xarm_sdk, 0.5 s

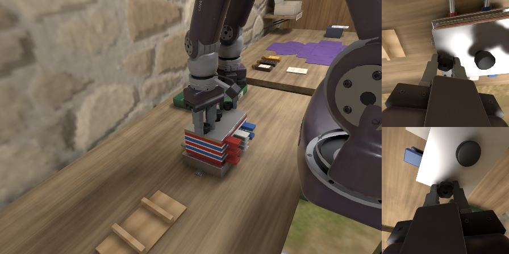R 395 -123 963, -1 0 -100, 81 59 0, 31. L 392 22 963, 0 0 -100, -32 -95 0, 31. Base. Camera 109 478 1324, 49 -67 -56, -83 -55 -6
right.set_servo_cartesian([394.6, -123.1, 962.7, -179.7, -0.2, 126.0])
right.set_gripper_position(280)
left.set_servo_cartesian([391.6, 22.4, 963.0, -179.9, 0.3, -18.6])
left.set_gripper_position(281)
base.move(0.0, 0.0, 0.0)

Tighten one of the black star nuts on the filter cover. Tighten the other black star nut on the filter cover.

right.set_servo_cartesian([394.6, -122.7, 961.9, -179.7, -0.2, 97.1])
right.set_gripper_position(0)
left.set_servo_cartesian([391.5, 21.9, 962.2, -180.0, 0.3, -48.0])
left.set_gripper_position(0)
base.move(0.1, -0.1, 0.0)
